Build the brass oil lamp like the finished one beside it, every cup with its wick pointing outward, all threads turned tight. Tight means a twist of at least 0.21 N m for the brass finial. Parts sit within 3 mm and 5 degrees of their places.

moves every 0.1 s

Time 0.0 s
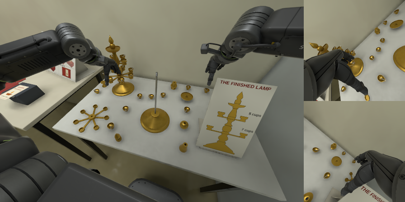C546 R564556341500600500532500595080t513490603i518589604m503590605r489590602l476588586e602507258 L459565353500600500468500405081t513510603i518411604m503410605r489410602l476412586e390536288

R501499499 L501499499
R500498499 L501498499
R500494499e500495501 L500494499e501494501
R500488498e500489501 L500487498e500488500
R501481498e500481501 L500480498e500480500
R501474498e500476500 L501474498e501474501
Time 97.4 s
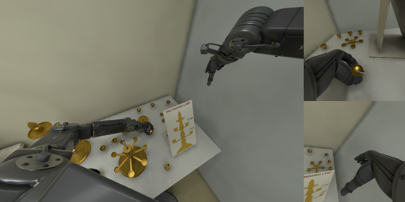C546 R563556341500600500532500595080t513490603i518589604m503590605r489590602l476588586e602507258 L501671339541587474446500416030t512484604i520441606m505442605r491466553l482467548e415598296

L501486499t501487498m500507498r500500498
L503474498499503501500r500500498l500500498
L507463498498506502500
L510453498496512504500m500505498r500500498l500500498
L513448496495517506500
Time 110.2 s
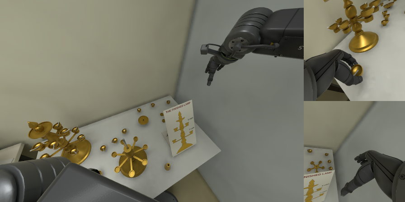C546 R564557342500600500532500595080t513490603i518589604m503590605r489590602l476588586e602507258 L356665265525597498495499400030t513484604i520442605m505442605r492466551l482467546e393579215

L534474486498522500500
L537477486497524499500r499500498l500499498e498467487
L539478488497525499500e496465491
L540478489497525500500e496464493
L542478491497526500500r500499499l500499499e497464494
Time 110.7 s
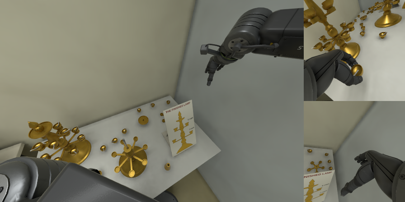C546 R564557342500600500532500595080t513490603i518589604m503590605r489590602l476588586e602507259 L370656260522597486464495407030t513484604i520442605m506442605r491466549l482466544e392565209

L544477493497526500500e494459501
L546476495498526500500e490455508
L548475498498526500500e490451514
L551474502498526500500r500499499e491455517
L553472505498526500500e490454525
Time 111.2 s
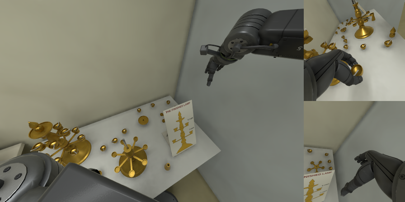C546 R564557342500600500532500595080t513490603i518589604m503590605r489590602l476588586e602507259 L388646258513596476434491426030t513484604i520442605m506442605r492465548l482465543e389547211

L556471510498525500500e490455531
L559469516499525500500e490459536
L560469522499524499500
L560469528500523499500
L559471533500521499500
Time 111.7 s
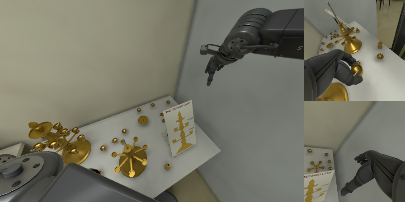C546 R564557342500600500532500595080t513490603i518589604m503590605r489590602l476588586e602507259 L410634265503596471413489452030t513484604i520442605m506442605r492464547l482465543e385531225

L558473538501519498500
L556475543501517498500
L553478547501515497500
L551482550502513497500
L550486552502511496500
